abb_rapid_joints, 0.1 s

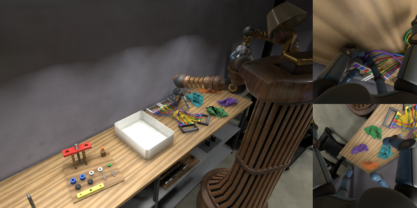R joints 42 103 -69 121 113 -101 56, 518 -107 504, 0 0 -100, 89 46 0, 163, tips 0 -148 155, 80 0 179, 0 35 132, -80 0 179. L joints 35 73 -103 65 74 -86 68, 755 335 18, -17 23 -96, -84 -55 2, 163, tips 0 148 155, 13 0 177, 0 -34 132, -16 -1 179. Torso joints 400. Base. Camera -903 1095 1170, 80 -26 -54, -28 -96 5
T_ROB_R: MoveAbsJ [42.2,103.5,-68.5,120.8,112.6,-100.9,55.6], vmax, fine, tool0;
T_ROB_R: g_MoveTo 162.9;
T_ROB_R: Set_thumb [0.0,-148.0,154.8];
T_ROB_R: Set_index [80.2,0.1,178.5];
T_ROB_R: Set_middle [0.2,34.5,131.9];
T_ROB_R: Set_ring [-79.6,0.2,178.9];
T_ROB_L: MoveAbsJ [34.9,72.6,-103.2,64.6,73.6,-86.3,67.7], vmax, fine, tool0;
T_ROB_L: g_MoveTo 162.9;
T_ROB_L: Set_thumb [0.0,148.3,155.0];
T_ROB_L: Set_index [12.5,-0.1,176.6];
T_ROB_L: Set_middle [0.1,-34.2,132.2];
T_ROB_L: Set_ring [-16.3,-0.6,178.6];
Set_torso [399.6];
Set_base [0.0,0.0,0.0];

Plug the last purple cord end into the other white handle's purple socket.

T_ROB_R: g_MoveTo 162.7;
T_ROB_R: Set_index [80.0,-0.3,178.7];
T_ROB_R: Set_middle [0.2,34.7,132.1];
T_ROB_R: Set_ring [-79.7,0.3,179.3];
T_ROB_L: MoveAbsJ [34.8,72.6,-103.1,64.2,73.6,-86.2,67.4], vmax, fine, tool0;
T_ROB_L: g_MoveTo 163.2;
T_ROB_L: Set_thumb [0.0,148.4,154.9];
T_ROB_L: Set_index [-2.8,-0.3,167.2];
T_ROB_L: Set_middle [0.1,-33.7,132.7];
T_ROB_L: Set_ring [0.4,-0.5,168.8];
Set_base [0.1,0.0,0.0];
